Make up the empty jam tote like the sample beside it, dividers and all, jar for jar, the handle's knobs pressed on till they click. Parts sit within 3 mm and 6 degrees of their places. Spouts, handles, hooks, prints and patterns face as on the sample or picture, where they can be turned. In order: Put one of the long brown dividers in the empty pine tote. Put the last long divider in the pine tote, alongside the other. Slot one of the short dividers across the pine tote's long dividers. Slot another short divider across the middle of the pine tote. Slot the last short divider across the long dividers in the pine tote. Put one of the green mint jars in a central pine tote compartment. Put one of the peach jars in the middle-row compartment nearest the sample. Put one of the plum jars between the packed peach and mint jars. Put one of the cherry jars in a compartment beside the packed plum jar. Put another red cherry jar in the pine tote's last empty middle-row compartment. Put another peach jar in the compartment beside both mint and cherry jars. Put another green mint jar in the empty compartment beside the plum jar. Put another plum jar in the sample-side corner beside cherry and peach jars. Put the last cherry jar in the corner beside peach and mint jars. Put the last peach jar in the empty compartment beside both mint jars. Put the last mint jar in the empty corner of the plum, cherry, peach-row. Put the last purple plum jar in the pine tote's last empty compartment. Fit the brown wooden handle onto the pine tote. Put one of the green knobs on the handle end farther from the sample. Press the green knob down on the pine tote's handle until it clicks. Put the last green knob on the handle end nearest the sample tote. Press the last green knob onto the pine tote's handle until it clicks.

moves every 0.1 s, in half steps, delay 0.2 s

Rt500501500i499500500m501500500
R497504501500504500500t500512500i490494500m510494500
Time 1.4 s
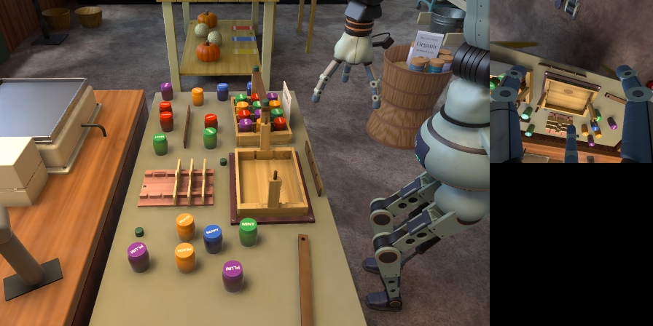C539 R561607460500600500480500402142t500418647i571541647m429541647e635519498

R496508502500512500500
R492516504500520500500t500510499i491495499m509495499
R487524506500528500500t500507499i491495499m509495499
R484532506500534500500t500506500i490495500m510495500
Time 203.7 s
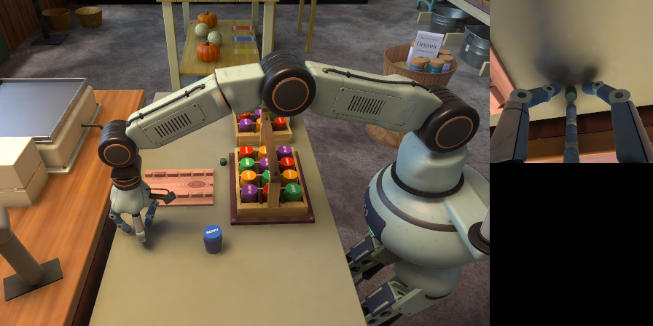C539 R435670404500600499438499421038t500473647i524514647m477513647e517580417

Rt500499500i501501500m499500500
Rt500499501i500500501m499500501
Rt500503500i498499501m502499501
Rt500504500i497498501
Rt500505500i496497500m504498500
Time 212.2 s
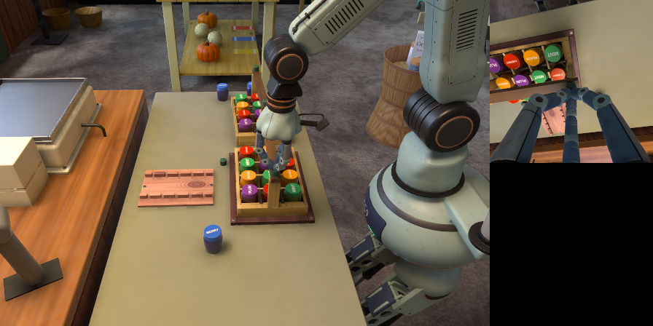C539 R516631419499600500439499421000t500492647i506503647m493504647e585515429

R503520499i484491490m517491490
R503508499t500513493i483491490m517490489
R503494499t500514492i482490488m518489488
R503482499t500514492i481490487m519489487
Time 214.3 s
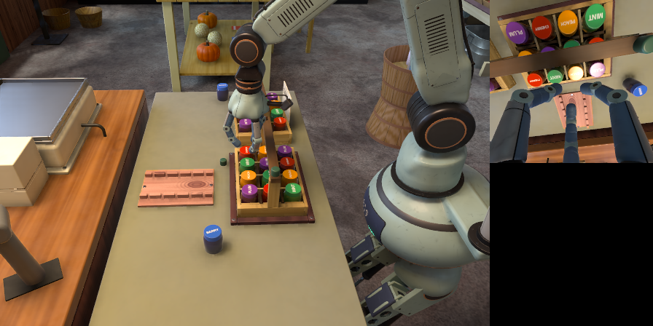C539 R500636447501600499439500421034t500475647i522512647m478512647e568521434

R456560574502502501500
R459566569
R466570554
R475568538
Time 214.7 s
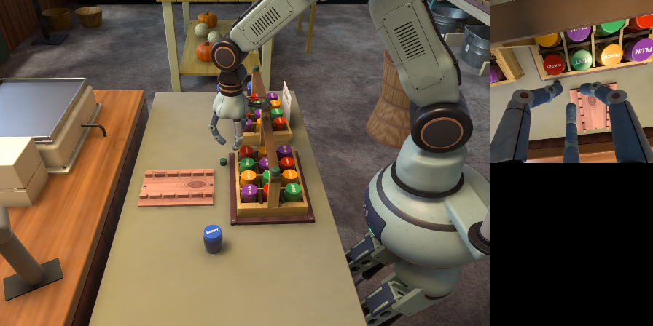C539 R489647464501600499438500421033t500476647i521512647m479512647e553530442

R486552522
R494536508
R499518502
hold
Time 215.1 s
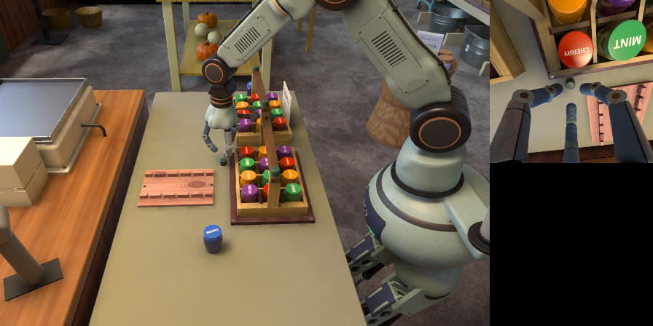C539 R484661473501600499438500421033t500476647i521512647m479512647e543539449

hold
R501512498
R501524498
R500528500
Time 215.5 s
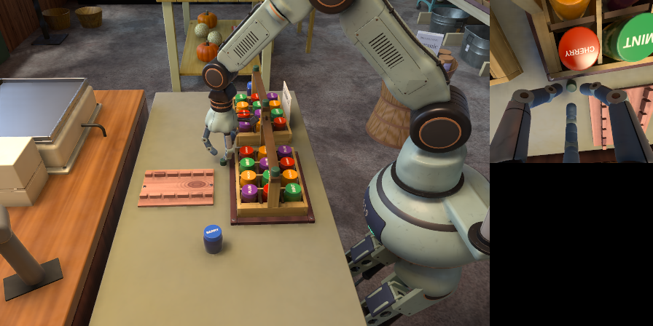C539 R484663473500600500438500421033t500476647i521512647m479512647e542541449

R500528500
R500524500
R500518500
R498518499
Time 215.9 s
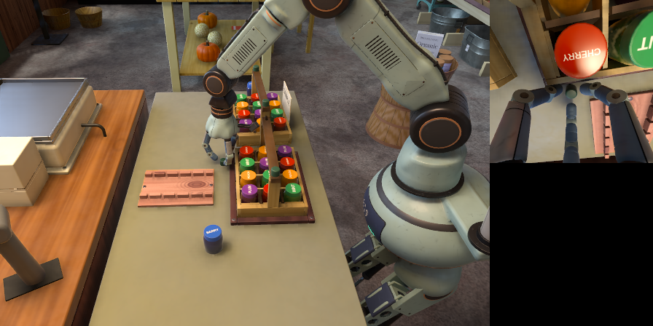C539 R484668473500600500438500421032t500476646i521512647m479512647e539543450

Rt500497502
hold
hold
R498506499t500498501i498499499m503498499
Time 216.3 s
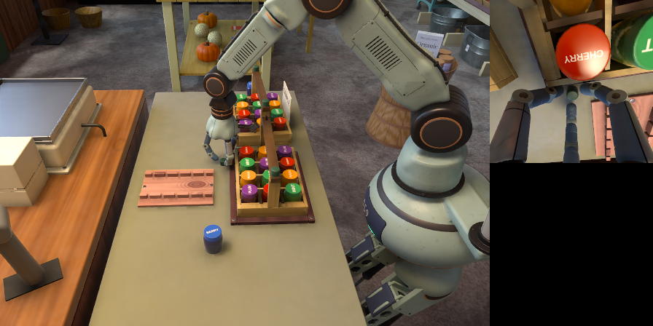C539 R484669474501600501438501421031t500477645i521512647m479512647e539544450

R497496498499498502500t500502500i492496497m508495497
R497494498499488502500t500508498i487493494m513492494
R498494499499478502500t500511495i485491492m515491492
R497500501499478502500t500510496i488493494m512494494
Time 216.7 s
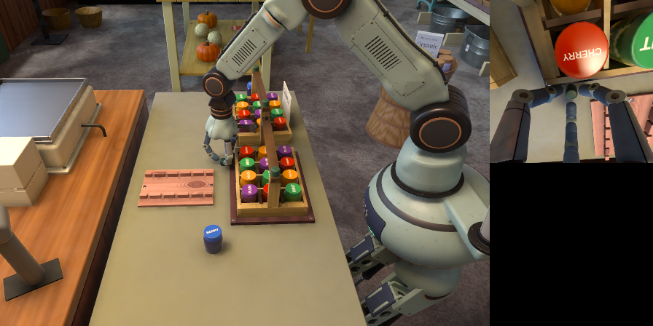C539 R483668473501600501440501420024t500478645i517510645m484509645e539543450

R497506501499482502500t500494503i510506505m490506505
R497510501500490500500
R500512500500496500500
R503514499i511507506
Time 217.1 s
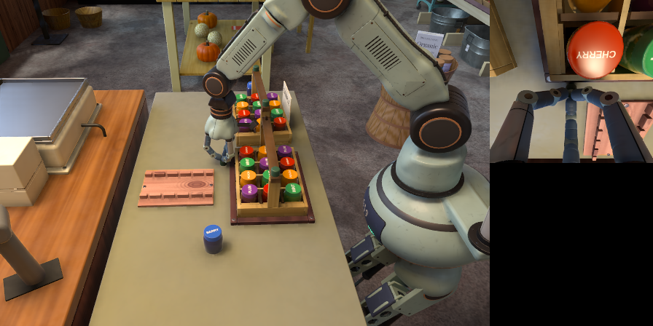C539 R483669473500600500452500412011t500483644i509505642m489506643e539543450

R503514499i513508507
Ri515509508
Ri517510509
R501514498i519512510
Ri521513510
Ri523514510
R503508499i524515510
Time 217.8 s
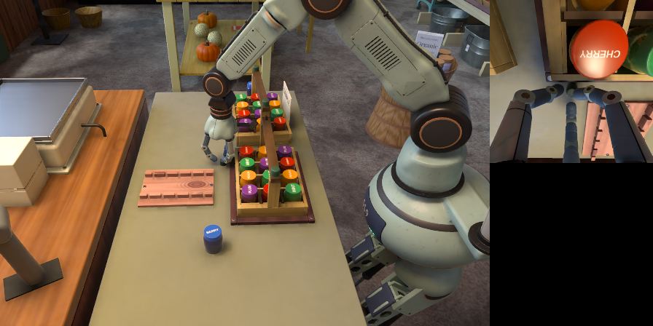C539 R483669473499600500453500412022t500478646i511506641m481511646e539544450

R504502498i526516511
R502498497i526516510
R498496499i507504502
R503494499i502498500
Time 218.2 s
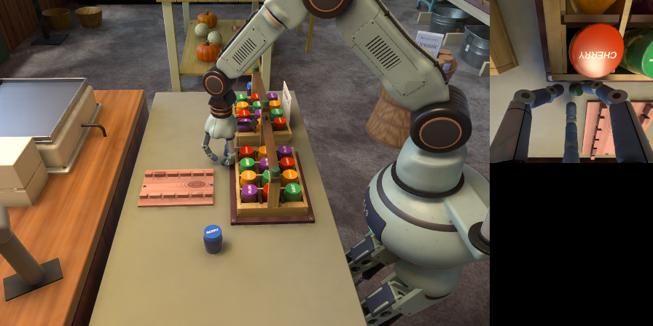C539 R483668473500600500453500412034t500478646i526517650m481511646e540543450

Ri498495498
Ri496493498
Ri495493497
Ri492495497
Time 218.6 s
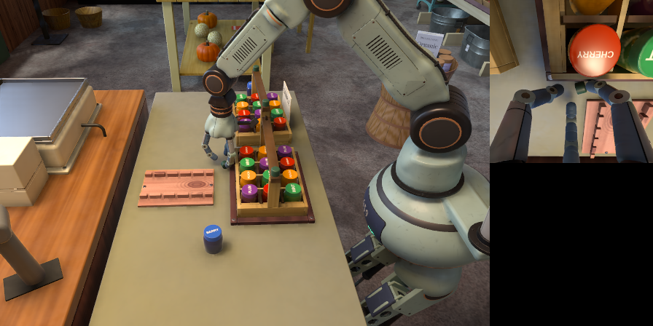C539 R483667473500600500453500412036t500478646i528517650m481511646e540543450

hold
hold
Ri498499499
hold
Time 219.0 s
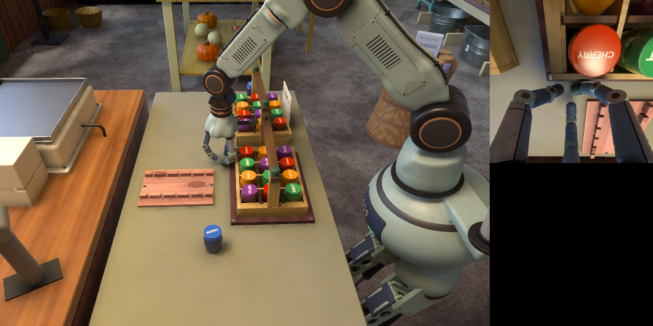C539 R483667473500600500453500412029t500478646i521511647m481511646e540543450

Ri499500500
hold
hold
R499500502
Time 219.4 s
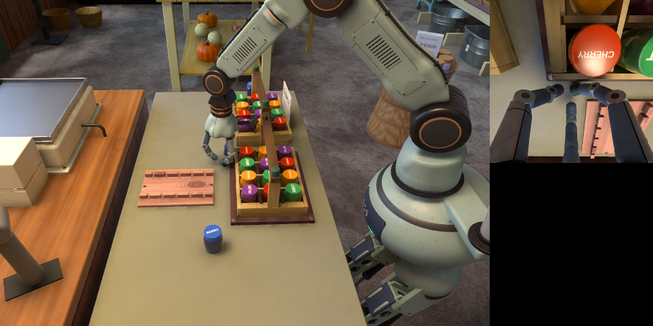C539 R483667473500600500453500412028t500478646i520511647m481511646e540543450

R498498503
R496498507
R494498508
R496498507
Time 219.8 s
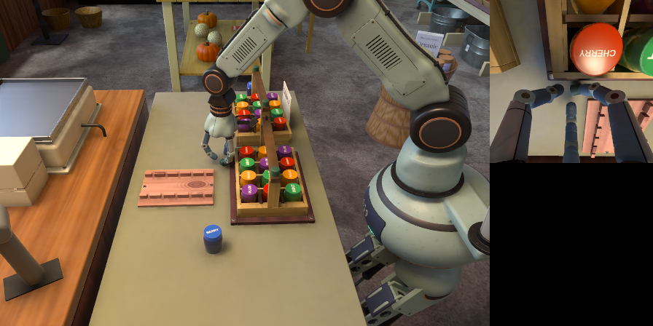C539 R483667474500600500453500412028t500478646i519511647m481511646e540543450

R496498507
R496498507
R496498507
hold
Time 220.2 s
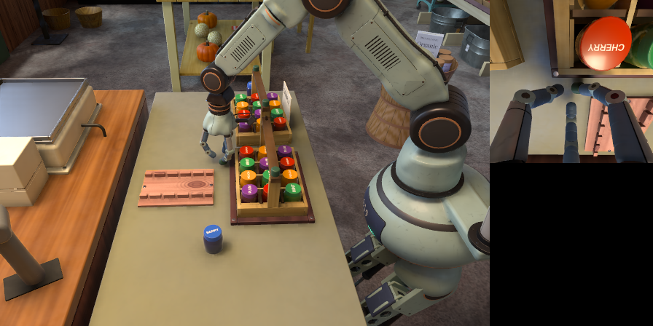C539 R482666475500600500453500412028t500478646i519511647m481511646e540543450

R499500502
hold
hold
R502500494t500497500i503502500m497502500
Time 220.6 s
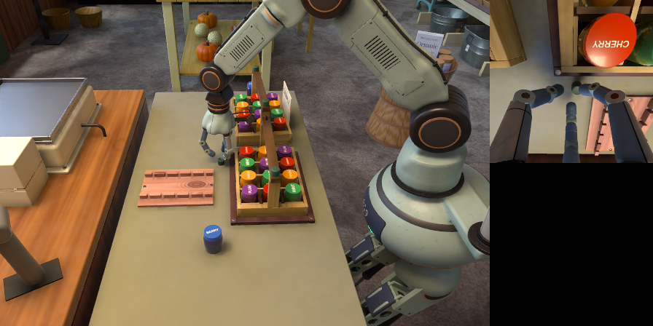C539 R481666476500600500453500412028t500478646i519511647m481511646e539544451

R504502486
R503506488
R502508494
R501514498
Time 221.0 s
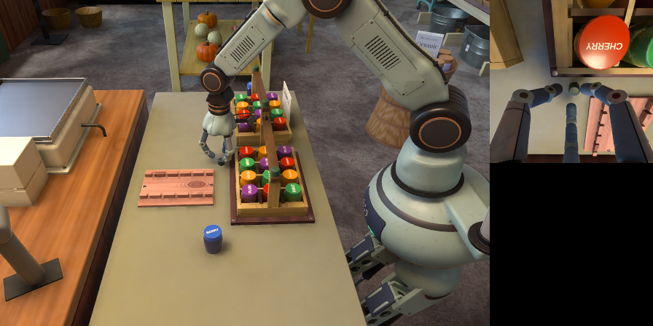C539 R482667474500600500453500412034t500475646i522513647m479512646e540543450

R500518500
R500516500
R500510500
hold
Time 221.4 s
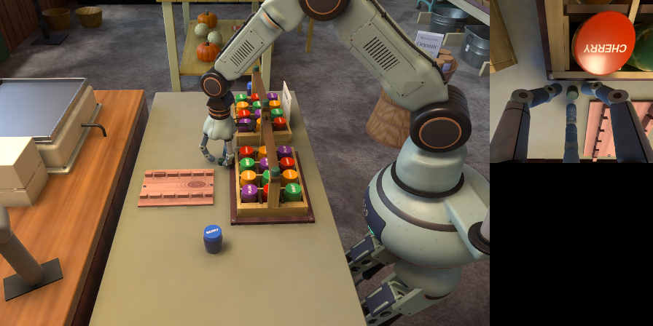C539 R482670474500600500453500412035t500475646i522513647m478513646e538544450

R500502500
hold
hold
Rt500505500i495497500m504498500
hold
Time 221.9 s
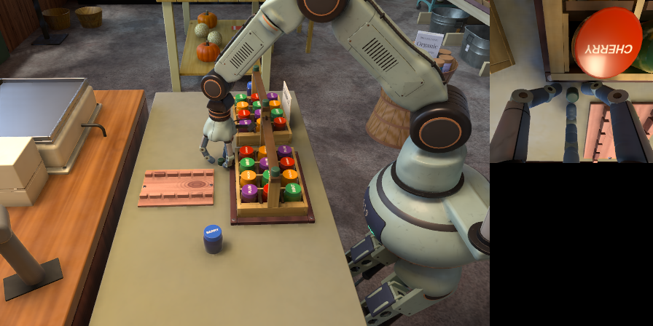C539 R482671474500600500453500412035t500475646i522513647m478513647e538545450

Rt500505500i495497500m504498500
Rt500505500i495497500m504498500
Rt500505500i495497500m504498500
Rt500505500i495497500m504497500
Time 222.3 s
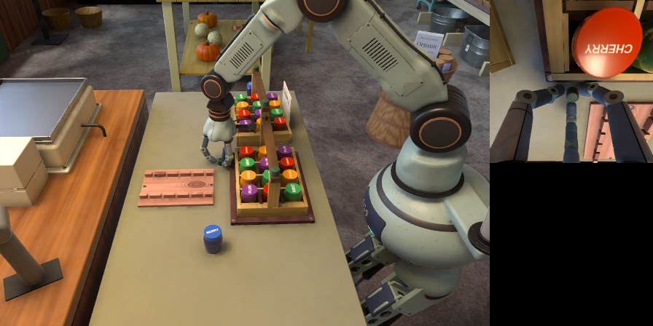C539 R482671474500600500453500412025t500480646i517510647m482511647e538545450

Rt500505500i495497500m504497500
Rt500502499i496497498m504498498
Rt500507496i490494493m510495494
Rt500511493i484491489m516491490
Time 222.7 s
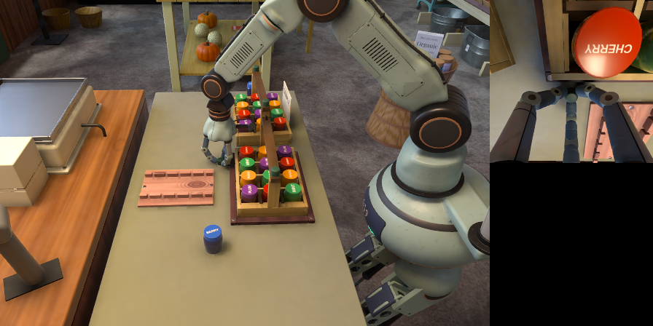C539 R482671474500600500453500412017t500484647i514508648m484509647e538545450

R500498500t500513493i483491490m516491491
R500486500500502500500t500512494i484492491
R500470500
R500446500500504500500
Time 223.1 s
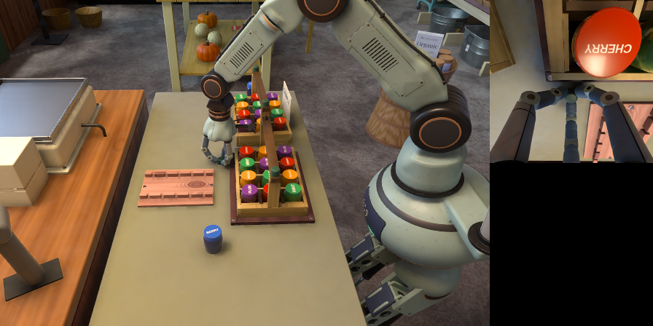C539 R482670474500600500453500412015t500485646i513507646m485508646e538545450

R503426499500506500500
R506408502500506500500
R511398502498506499500
R516396501498506499500
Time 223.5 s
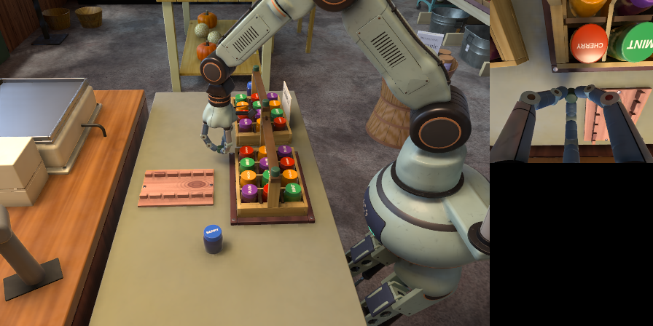C539 R482657474499600501450500414015t500485646i513507646m485508646e543539449

R524398504501506498500
R539404507501508498500
R557416509498508499500
R576444512498506499500
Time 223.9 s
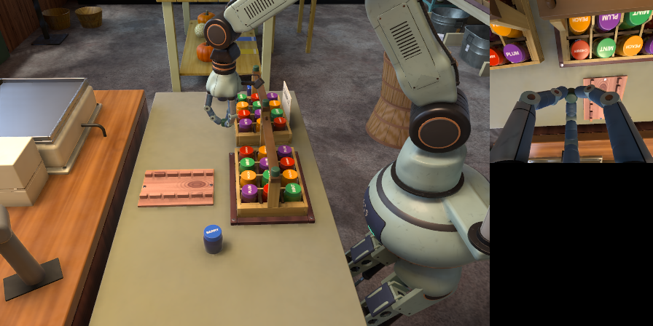C539 R487634475500600501445500416015t500485646i513507646m485508646e555529445

R591476515500506500500
R592500513501506498500
R582514511499506497500
R551520507
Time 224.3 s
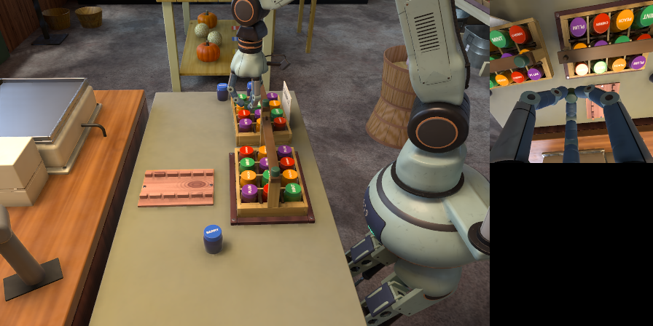C539 R504624477499600500441500419015t500485646i513507646m485508646e570520441

R526520505500504500500
R508514503
R503506502
hold
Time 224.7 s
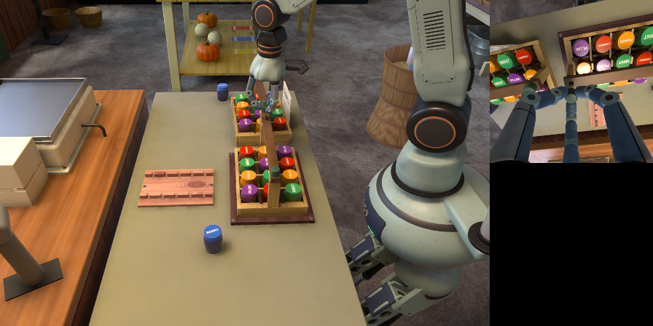C539 R514628479499600500438499421015t500485646i513507646m485508646e576518439

hold
hold
R501504498501500498500
R501510498501500496500
R501512498
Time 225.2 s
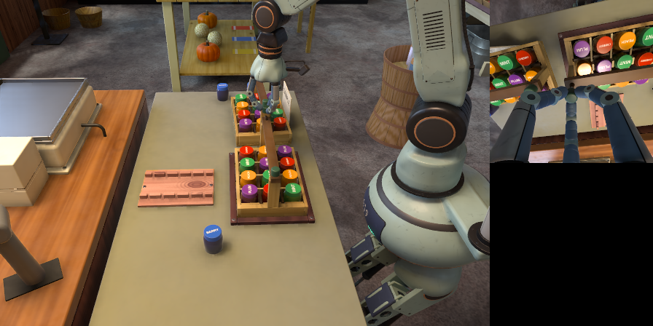C539 R514628479500600500438500421015t500485646i513507646m485508646e576518440

R500514500
R500520500
R500522500
R500514500
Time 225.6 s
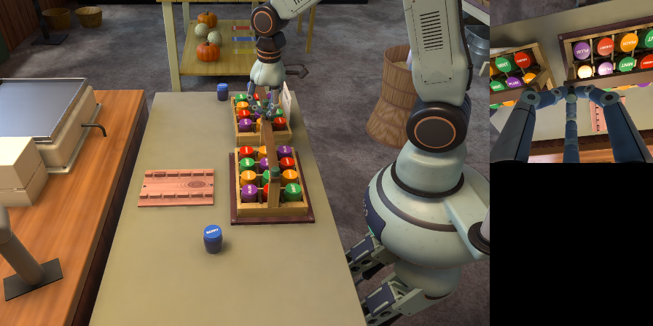C539 R515632479501600500438501421015t500485646i513507646m485508646e574519440

hold
R500500500
hold
Rt500509496i489493494m512494494
Rt500503499i496498498m504498498
Rt500499500i501501500m499500500
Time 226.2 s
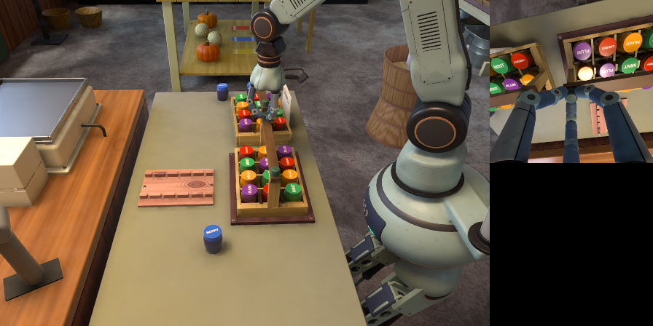C539 R515634479501600500438501421015t500485646i513507646m485508646e573519441

Rt500497500i502502500m497501500
Rt500495500i504502500m496502500
Rt500492500i507504500m494504500
Rt500494500m496503500
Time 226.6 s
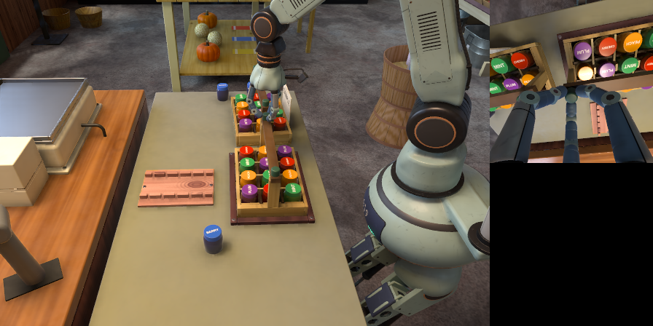C539 R515634479501600500438501421019t500483646i515508646m484509646e573519441

Ri504502500
hold
hold
R498486499t500504500i496498500m503498500
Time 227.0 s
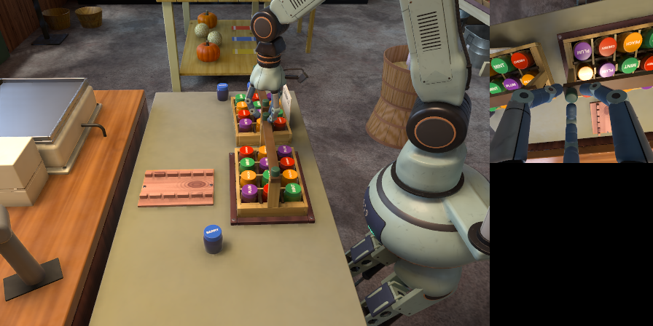C539 R515634479501600500438501421033t500476646i521512646m479512646e573519441

R497474501
R500472500t500504500i496498500m503498500
R500478500499500502500t500504500i496498500m504498500
R500484500t500504500i496498500
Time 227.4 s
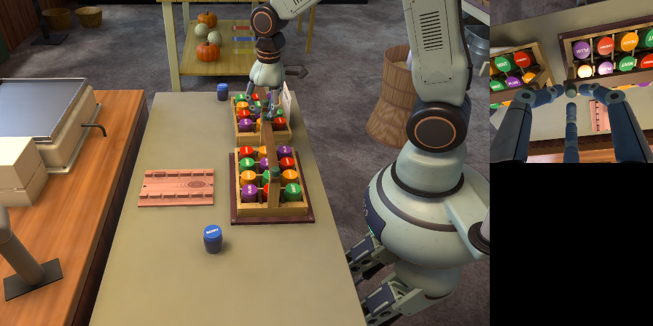C539 R514630479501600500438501421027t500479646i518510646m481511646e574519440

R500490500t500504500i496498500m504498500
Rt500504500i496498500m504498500
Rt500504500i496498500m504498500
R500504500t500504500i496497500m504498500
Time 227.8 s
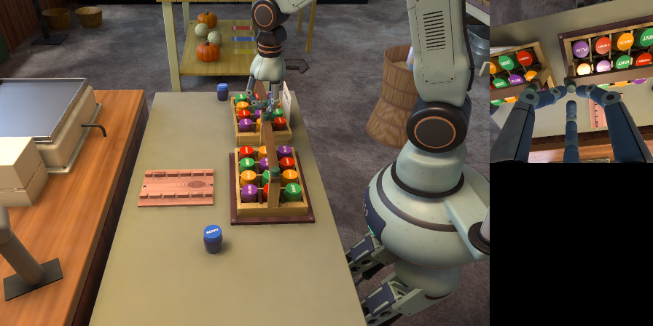C539 R514627479500600500438500421018t500484646i514508647m485509646e576518439

R500508500t500504500i496497500m504498500
R500510500t500504500i496497500m504497500
R500510500t500504500i495498500m504497500
R500510500t500504500i495498500m504497500
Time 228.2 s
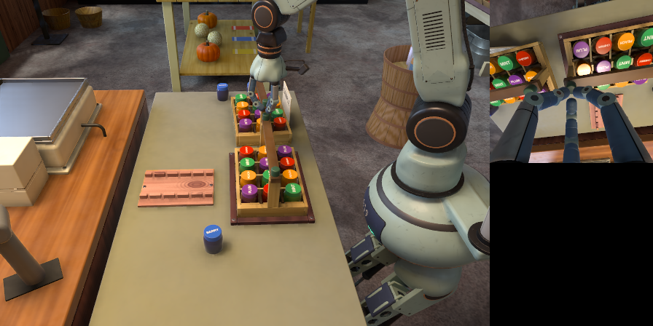C539 R514628479501600500438500421007t500489646i510505647m489507646e576518440

R500510500t500504500i496498500m504498500
R500512500t500504500m505497500
R500514500t500504498i494496496m506497497
R499520502t500505498i493496497
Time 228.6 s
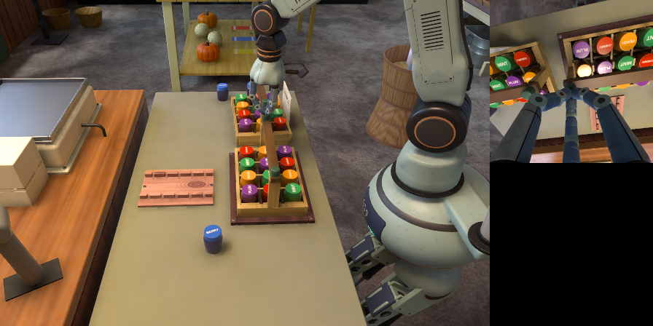C539 R514630479501600500438500421000t500492647i506504648m492504647e575518440

R501526503500500500500m506497497
R502528501t500516491i479488486m520489487
R501528503t500526482i467481471m532482472
R501530503t500532475i462478460m538478461
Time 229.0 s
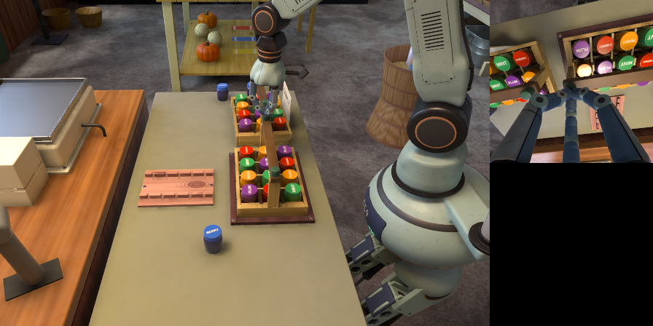C539 R514631479499600500438500421000t500493647i506503647m493504647e574519440

R500528500
R500518500i463478461
R502506501
R502492501
R500480500t500530477
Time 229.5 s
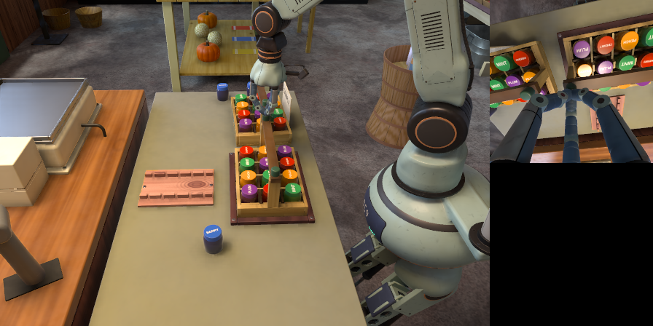C539 R514631479500600500438500421000t500495646i504503646m494503646e574519440

R500480500
hold
hold
hold
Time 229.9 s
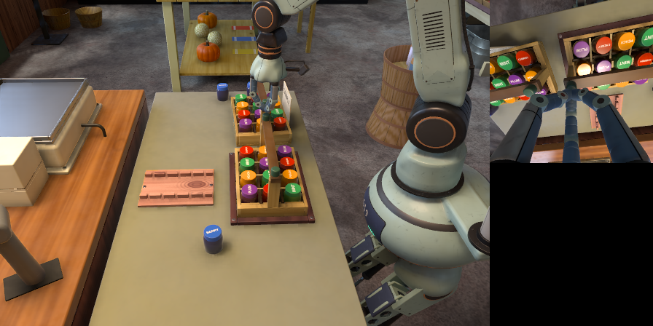C539 R514628479500600500438500421000t500495646i504503646m495503646e576518440

R500486500t500523484i469481471m531483472
R500468500t500487505i501500500m498501501
R504448498t500441506i547527507m450528506
R508432496t500429502i566539501m436537502
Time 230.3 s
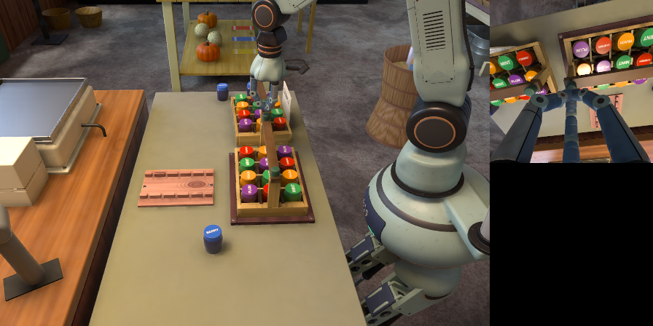C539 R514627479500600500438500421000t500494646i504503646m494503646e576518439

R518424491i560535497m442534497
R529424485t500470492
R540428479t500488496i512507495m489507495
R548438474
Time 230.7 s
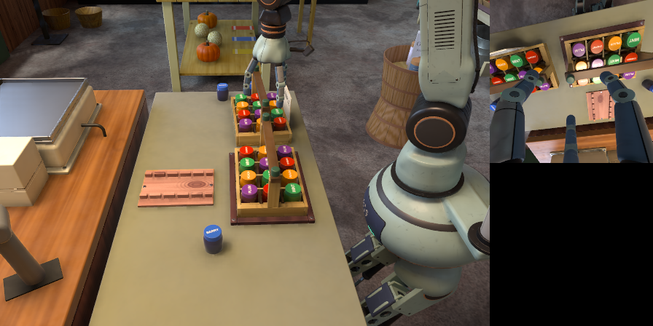C539 R516613478500600500438500421125t500428651i560535652m439534652e584515435

R543456478
R530472484t500502500i500500499
R516486491i499500500m501500500
hold
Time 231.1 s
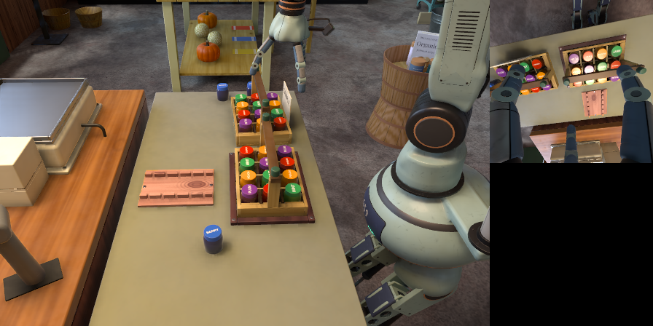C539 R525600473500600500438500421142t500416647i572541647m428541647e596513428

hold
hold
hold
hold
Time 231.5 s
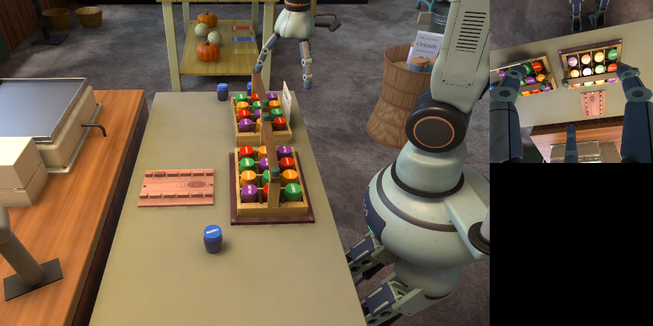C539 R527598472500600500438500421142t500418647i571541647m429541647e598513426

hold
hold
hold
hold
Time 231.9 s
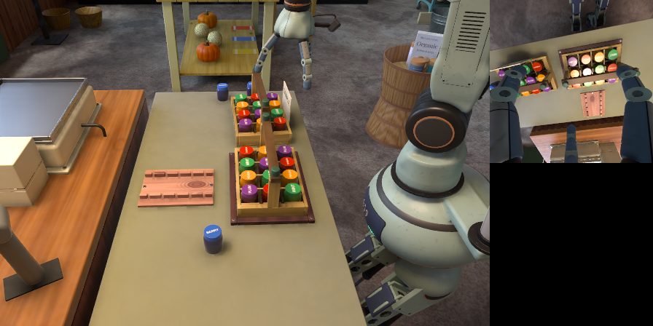C539 R527598472500600500438500421142t500418647i571541647m430541647e598513426

hold
hold
hold
hold
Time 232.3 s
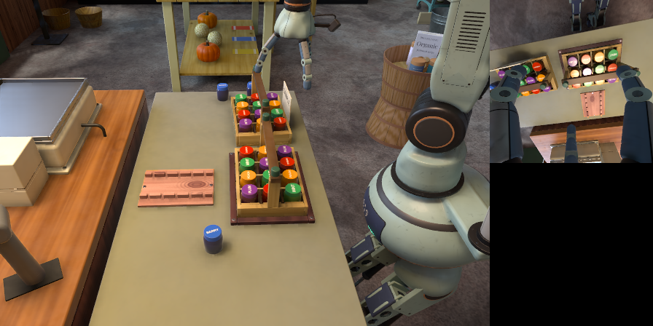C539 R527598472500600500438500421142t500418647i571541647m430541647e598513426

done
